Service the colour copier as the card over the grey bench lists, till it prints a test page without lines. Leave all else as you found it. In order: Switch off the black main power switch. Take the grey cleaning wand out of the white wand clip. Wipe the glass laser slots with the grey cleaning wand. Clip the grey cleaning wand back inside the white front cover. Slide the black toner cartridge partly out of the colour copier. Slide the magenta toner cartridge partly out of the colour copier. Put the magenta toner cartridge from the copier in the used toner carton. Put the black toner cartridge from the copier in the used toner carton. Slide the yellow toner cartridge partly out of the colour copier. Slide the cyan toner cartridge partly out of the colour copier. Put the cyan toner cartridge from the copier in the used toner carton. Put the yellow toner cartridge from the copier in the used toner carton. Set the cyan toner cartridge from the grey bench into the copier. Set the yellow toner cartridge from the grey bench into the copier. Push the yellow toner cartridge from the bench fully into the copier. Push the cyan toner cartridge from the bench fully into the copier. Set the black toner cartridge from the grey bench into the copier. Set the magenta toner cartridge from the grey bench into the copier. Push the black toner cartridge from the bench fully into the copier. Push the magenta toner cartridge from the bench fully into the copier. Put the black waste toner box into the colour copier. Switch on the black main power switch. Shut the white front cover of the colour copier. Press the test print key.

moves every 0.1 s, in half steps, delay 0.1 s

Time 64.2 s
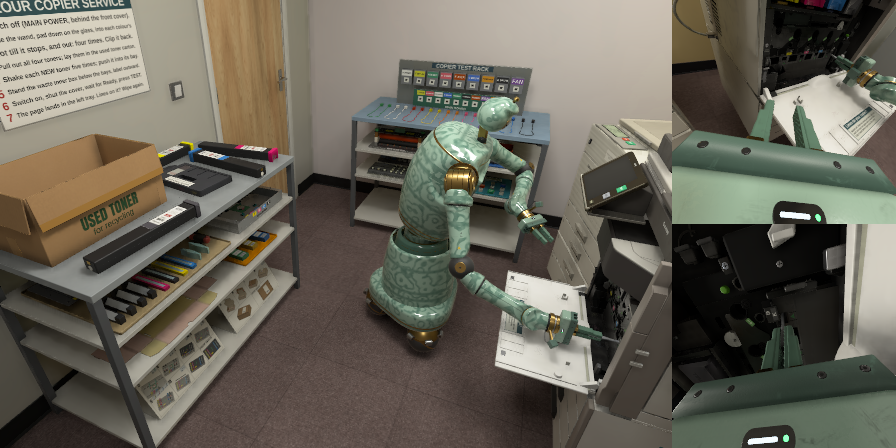C530 R723756501591502459499600501004e618730565 L725739619541535416410499456028e734703729

R542504481
R539504482
R524504488
hold
hold
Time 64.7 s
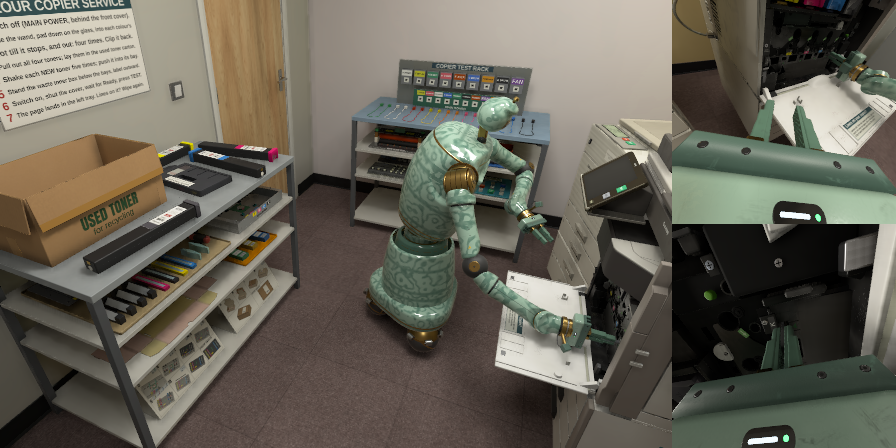C530 R731757498591502460498600501004e629727562 L725739619541535416410499456028e734703729

hold
R487506508
R466506515
R454506521
R455504519
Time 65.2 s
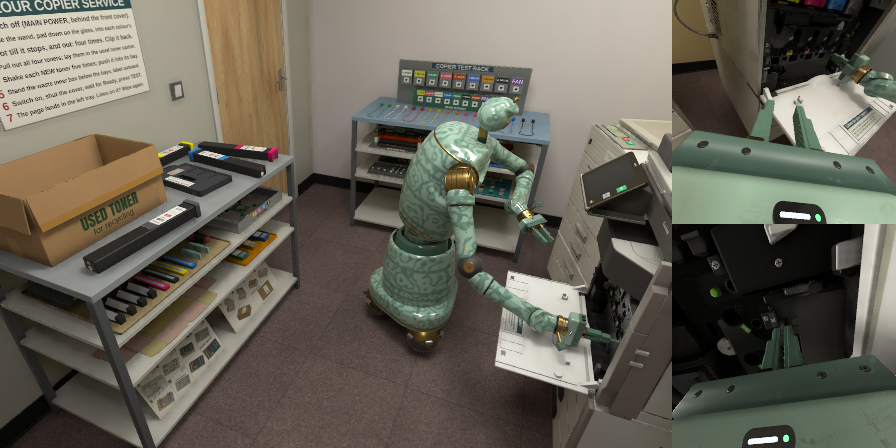C530 R727757500591502459498600501004e625729563 L726739619541535416410499456028e734703729

R458504519
R458504519
R458504519
R457504517
R455504519
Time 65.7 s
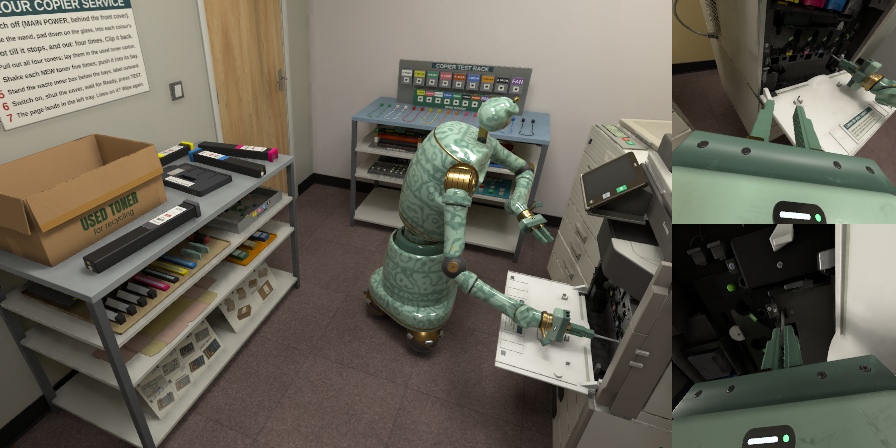C530 R715756505591502459498600501004e612731567 L725739619541535416410499456028e734703729

R457504520
R458504519e449490501
R458504519
R458504519
R458504519
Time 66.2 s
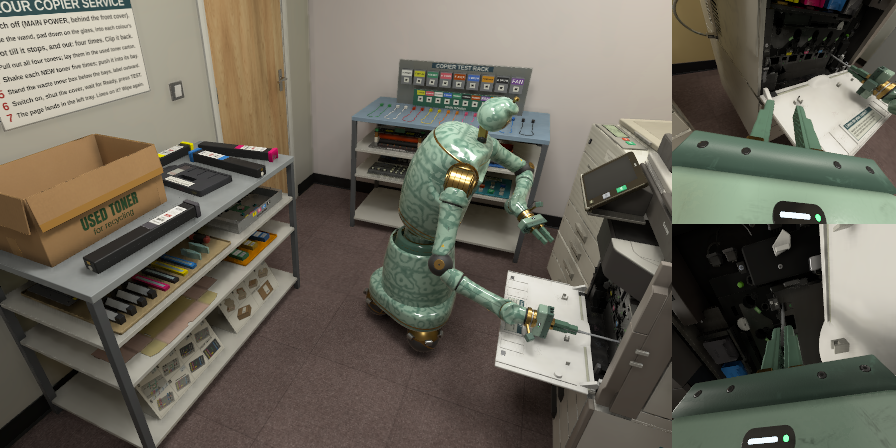C530 R704756509591502459498600501004e600731571 L725739619541535416410499456028e734702729

R458504519
R457504520
R457504520
R458504519
R458504519
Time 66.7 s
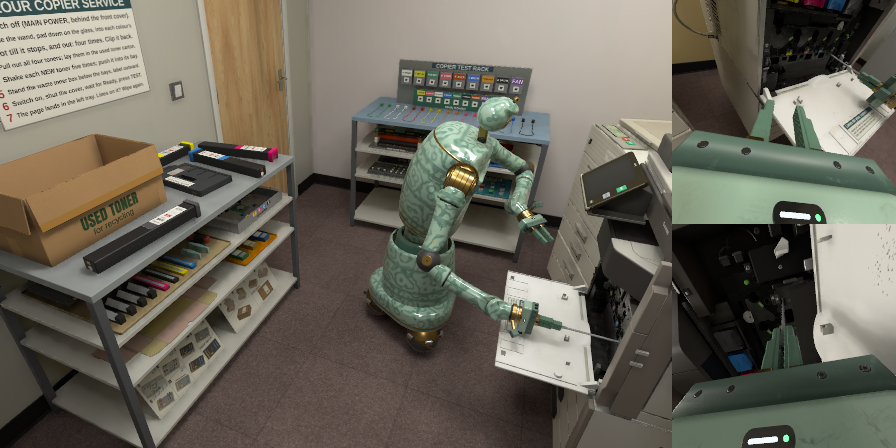C530 R693756514591502459498600501004e589730576 L725739619541535416410499456028e734703729

R455502519
R457502517
R458502519
R458504519
R457504520
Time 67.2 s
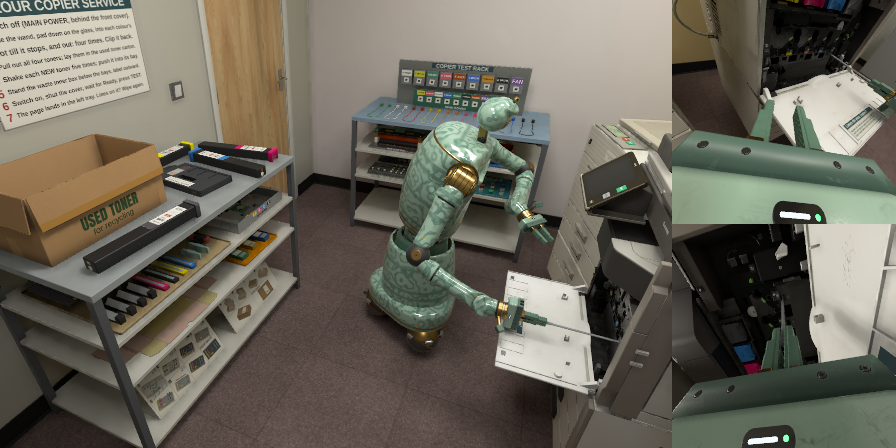C530 R682756519591502459498600501004e580728581 L725739619541535416410499456028e734703729

R457504520
R458502519
R458502519
R455504519
R455502519
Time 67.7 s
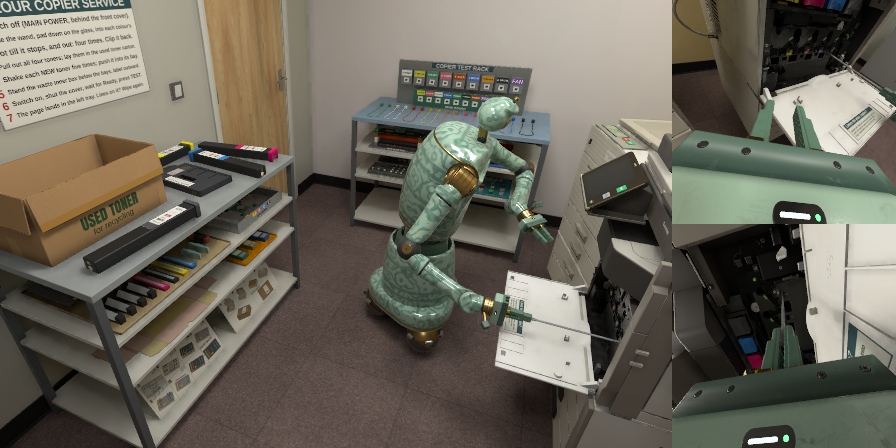C530 R671756524591502460498600501004e572725587 L725739619541535416410499456028e734703729

R458502519502500507500
R459502517502500504500
R458502519500500500500
R454498521500500500500e470476520
R455496526500500500500e469474521
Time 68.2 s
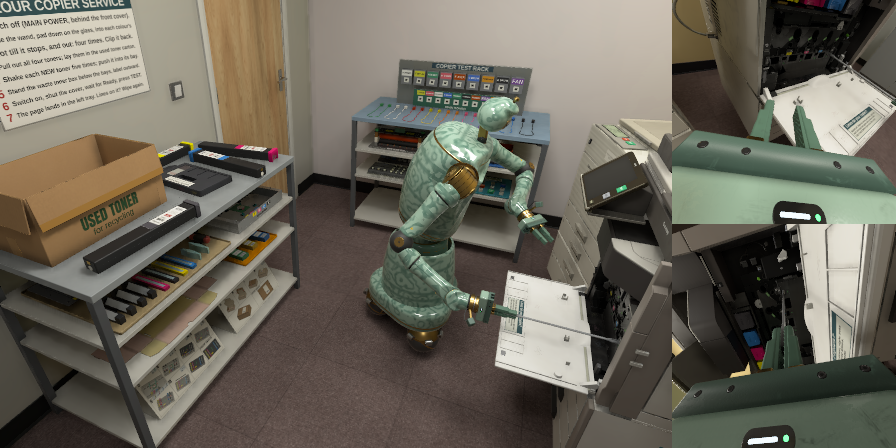C530 R660756529591500459500600500003e565721594 L725739619541535416410499456028e734703729

R471498545
R496498565
R518496576
R532498577
R543498553
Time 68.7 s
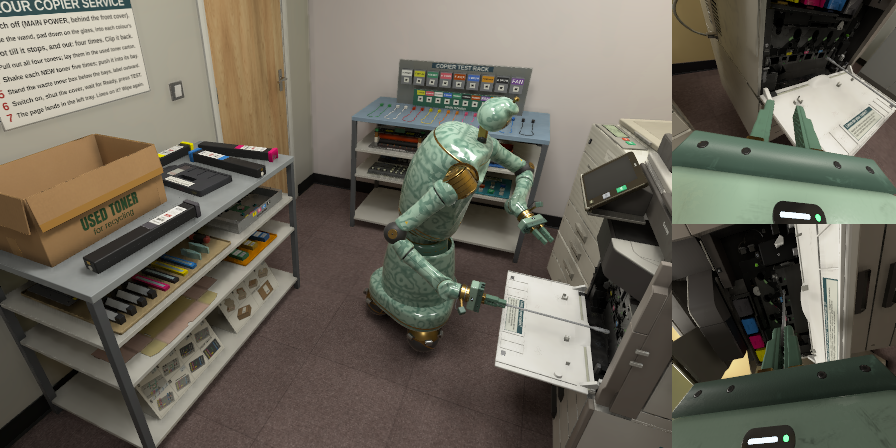C530 R658756545591501459499600500003e560718605 L725739619541535416410499456028e734703729

R543498525
R527500508
R509498502
hold
hold
R504498501
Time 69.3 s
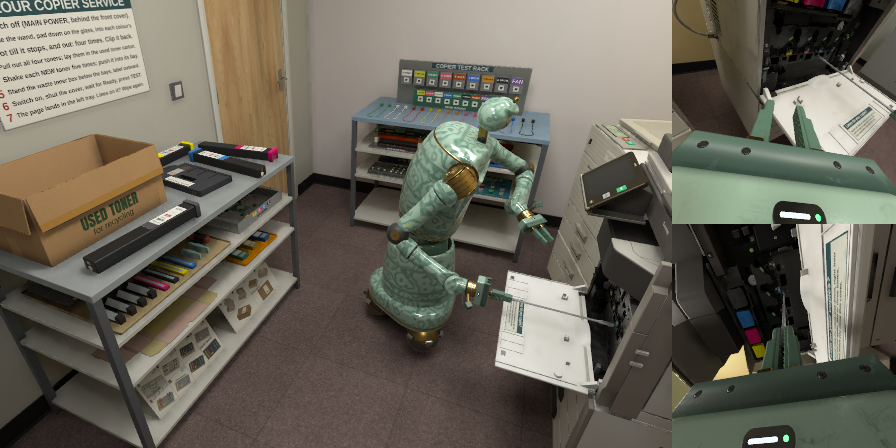C530 R665756550591501459499600500003e564721610 L725739619541535416410499456028e734703729

R508496499
R510496497
R510498497
R508496496
R507494498
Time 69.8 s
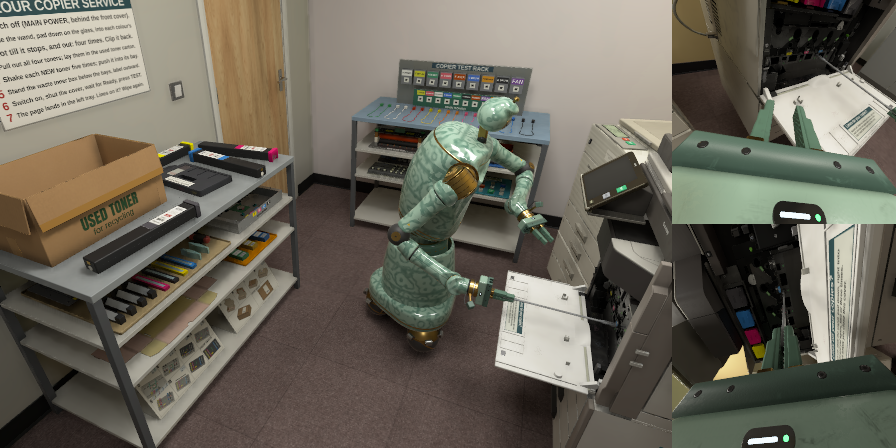C530 R667756549591501459500600500003e565722609 L725739619541535416410499456028e734703729

R508494496
R511496496
R508498496
hold
hold
